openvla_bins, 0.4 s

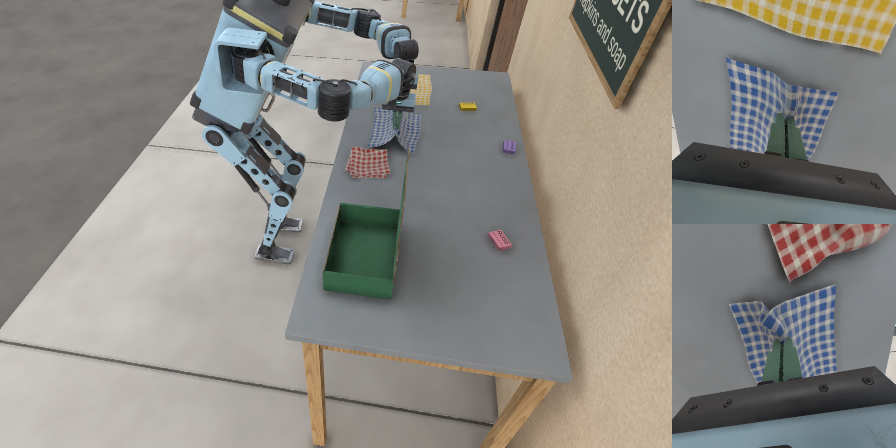R 219 -359 1616, 0 69 72, -98 -13 13, 2. L 249 -471 1729, 0 70 72, 99 12 -12, 2. Base. Camera 973, 0 -70 -71

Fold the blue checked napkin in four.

134 111 109 128 128 128 2 133 111 109 128 128 128 0 128 128 128
